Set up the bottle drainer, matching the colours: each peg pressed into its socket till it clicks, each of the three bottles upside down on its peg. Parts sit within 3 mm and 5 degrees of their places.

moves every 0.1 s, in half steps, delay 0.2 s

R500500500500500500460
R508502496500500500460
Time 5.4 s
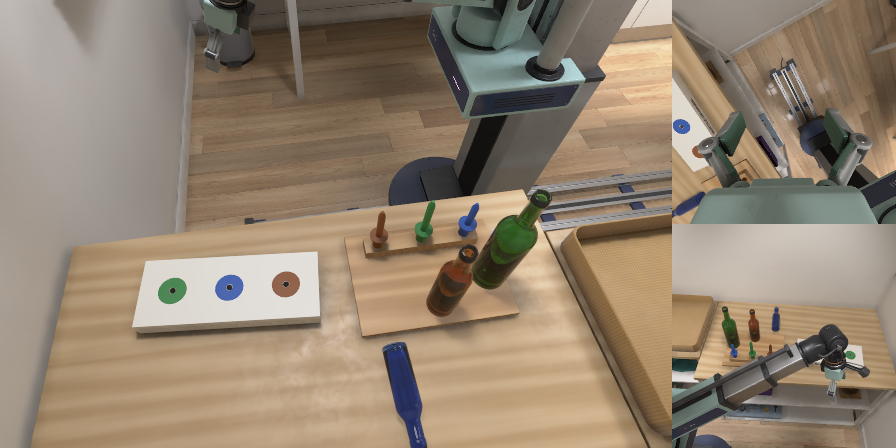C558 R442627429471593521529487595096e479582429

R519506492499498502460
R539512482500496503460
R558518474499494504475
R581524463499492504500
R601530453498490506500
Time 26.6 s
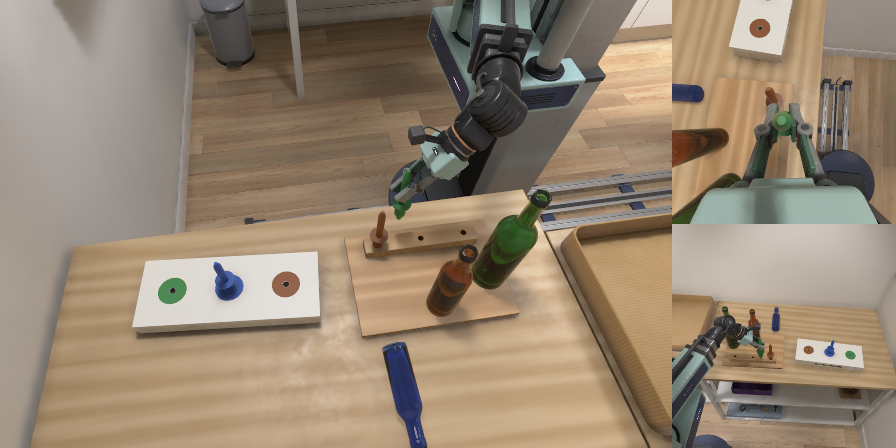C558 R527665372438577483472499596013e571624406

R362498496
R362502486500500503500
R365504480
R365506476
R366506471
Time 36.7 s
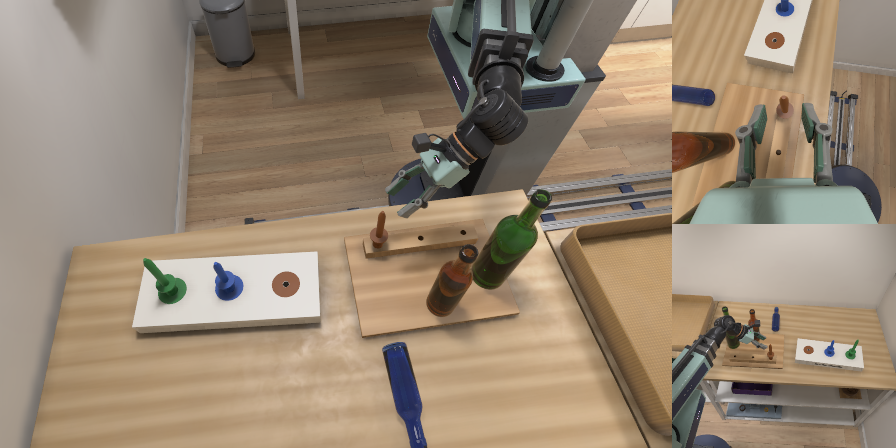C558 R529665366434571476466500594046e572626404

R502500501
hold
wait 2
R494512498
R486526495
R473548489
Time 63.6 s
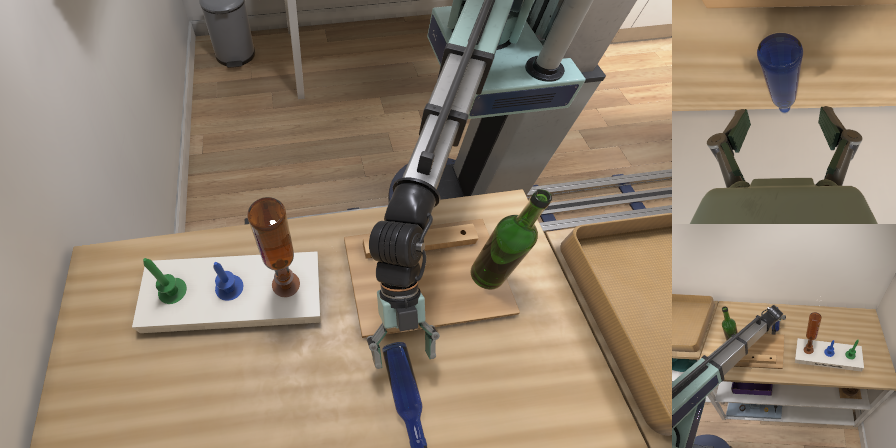C558 R529692297511578439598500518086e532645355

R501522486
R502542474
R504556465
R505560464
R507558465
R506550472
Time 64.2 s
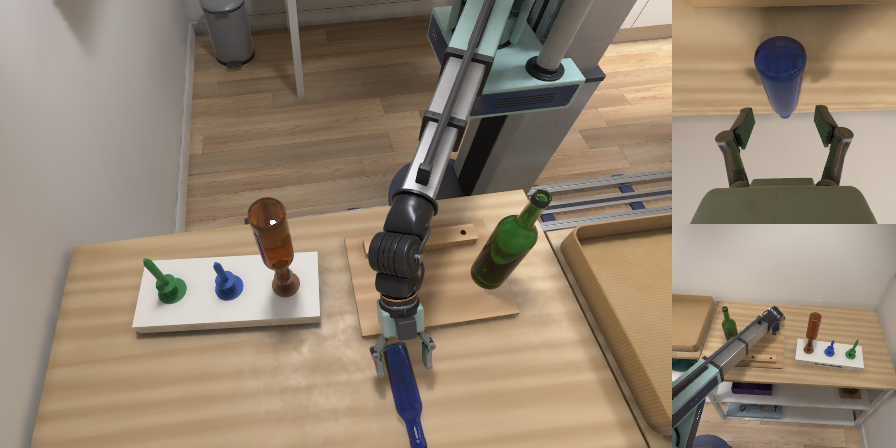C558 R529698294511579439598499518076e532650351

R504538478
R502526487
R502516491
hold
hold
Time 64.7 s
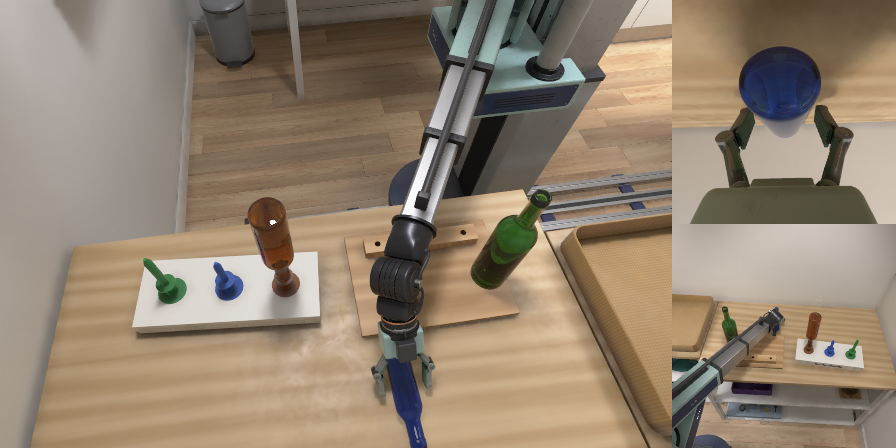C558 R530708288511579439598499518076e533659345

hold
hold
R500500500500500500460
R500500500500500500460
R500500500500500500460
R500500500500500500460
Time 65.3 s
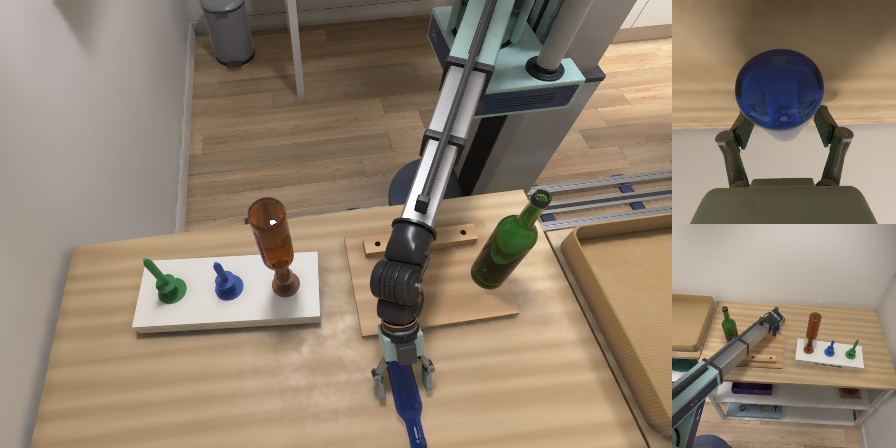C558 R530708287511579439598499518073e533659345

R500500500500500500490
R500500500500500500490
R500500500500500500490
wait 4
R500486500
R500468500499498502500
R496442502499496504500
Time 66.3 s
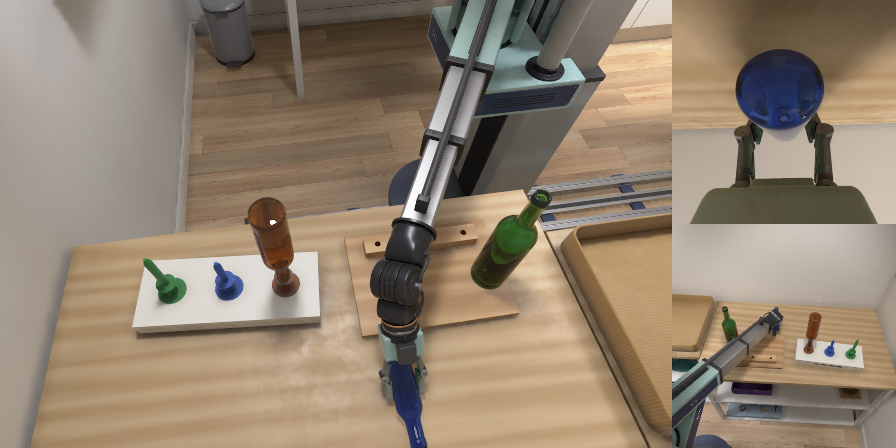C558 R530708287511579439598499518048e533659345

R490424503500492507500
R479412504498482516500
R466408505495474524500
R457414507494466531500
R454422508493464532500
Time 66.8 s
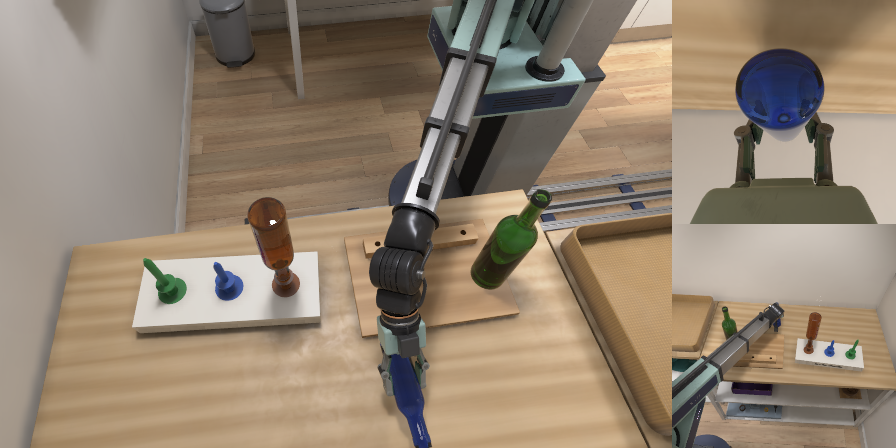C558 R528695288511579440597505524048e532649345

R451428508495462534500
R451434508495462534500
R450436510495462534500
R451440508493464535500
R450440510493464535500
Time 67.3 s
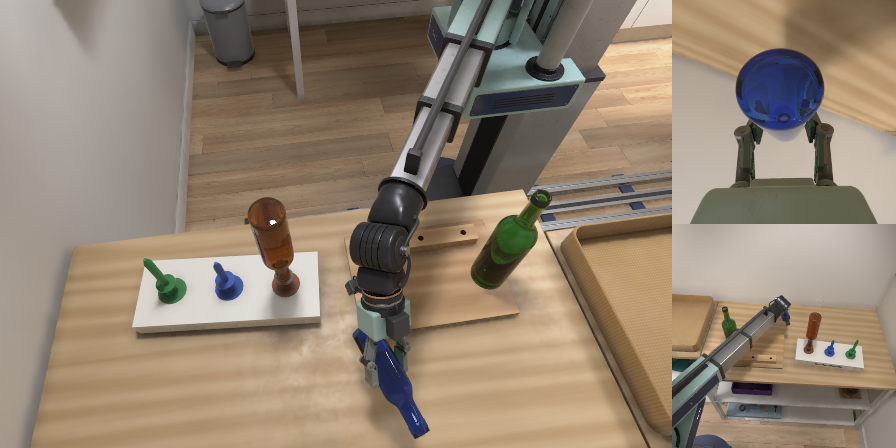C558 R518680289508579439583528548048e525635347

R447442510493464535500
R447442510495462534500
R446442512495464534500
R445444513495464534500
R445444513496464535500
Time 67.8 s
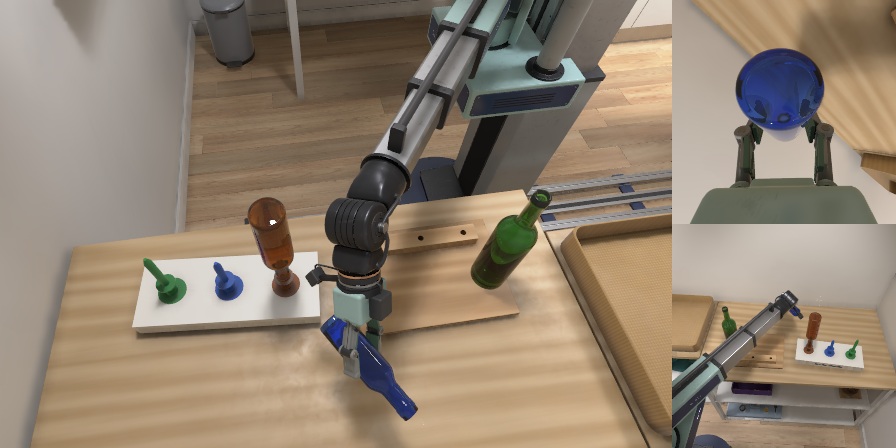C558 R508667291506578437558549565048e517625349

R441444515496464535500
R440446517496464535500
R438446518495464536500
R438446518495464536500
R437450520495464536500
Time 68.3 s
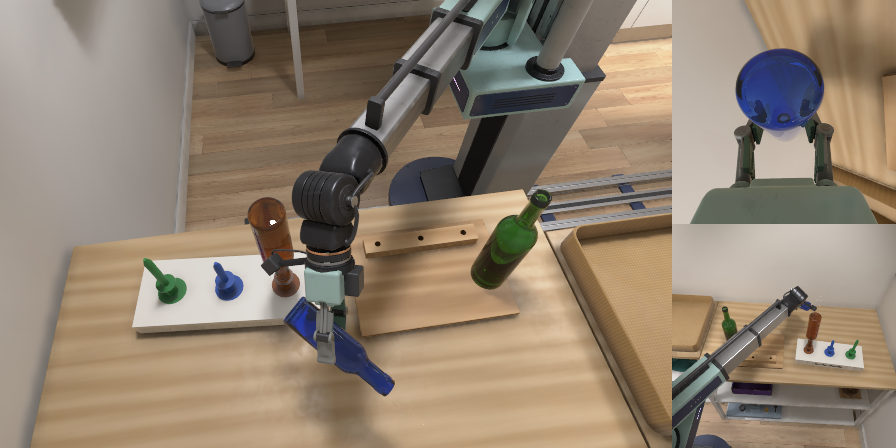C558 R496656294503577436526561575048e507616352

R439450521496464535500
R436452524496464535500
R436452524496464535500
R437454527495464536500
R438456528495464536500
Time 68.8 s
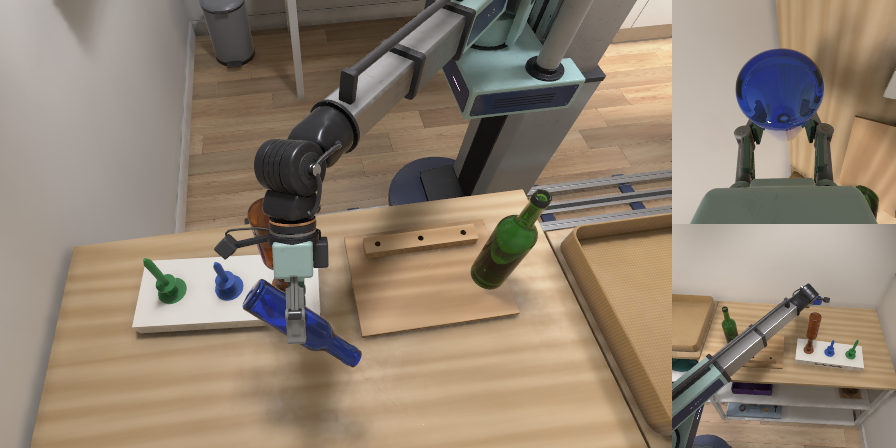C558 R483646299501575434489566575048e497607356

R439460531495464536500
R437464533495466536500
R438470536495466536500
R439474537495466536500
R441480541495464536500
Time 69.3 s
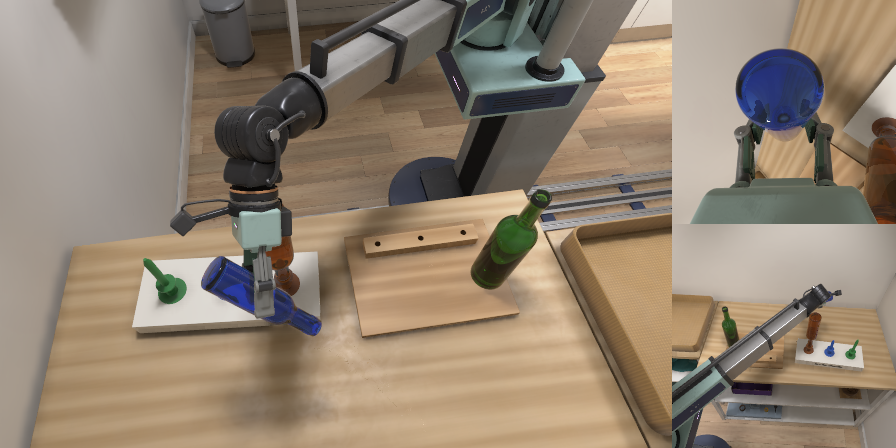C558 R469637305499573432454560565048e486601362

R443486545495466536500
R447492547494466538500
R447498550494466538500
R450504550494466538500
R450508553495466536500
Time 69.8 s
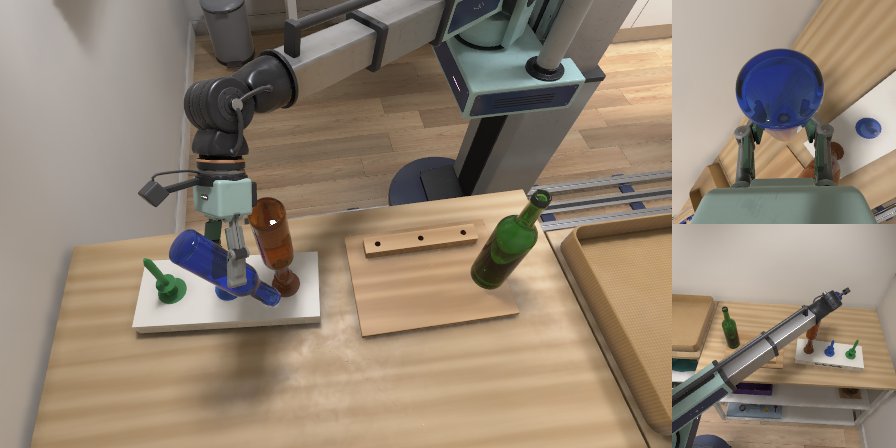C558 R457634314497570428426547548048e476599371

R456510552495466536500
R458514556494466538500
R460518555494466538500
R463522555494466538500
R470524550495470534500
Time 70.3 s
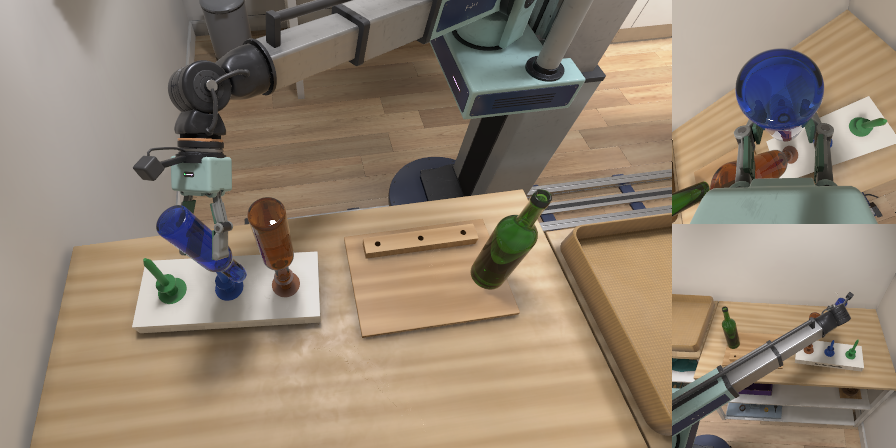C558 R448636324497566425407525525048e468602383

R475524543495474529500
R482518534497480523500
R487514528498484519500
R491510518499488512500
R496506512
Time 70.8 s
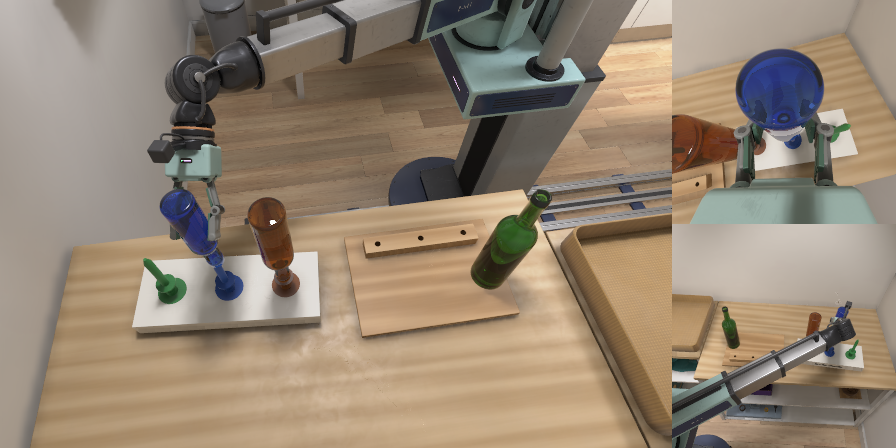C558 R442641334498562422400504506048e462608393

hold
R500500503499498502500
hold
hold
hold
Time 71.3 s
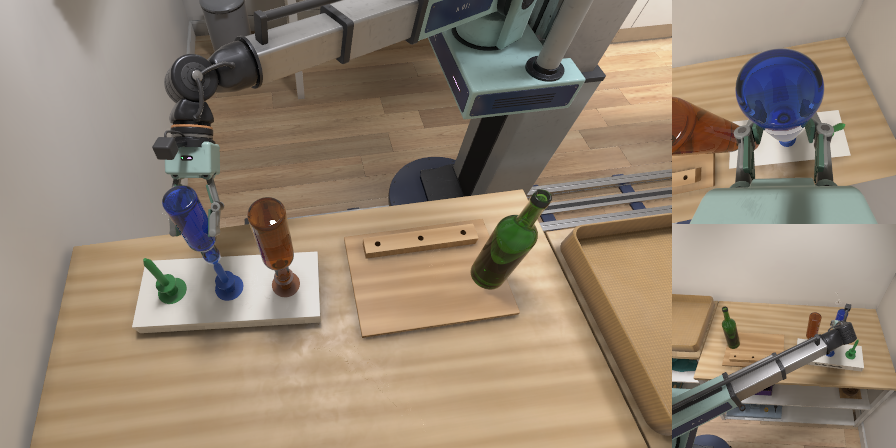C558 R441642336499562421400500501048e461610396

R499508502
R499516502
R499524502
R500528500
R500532500
R500538500
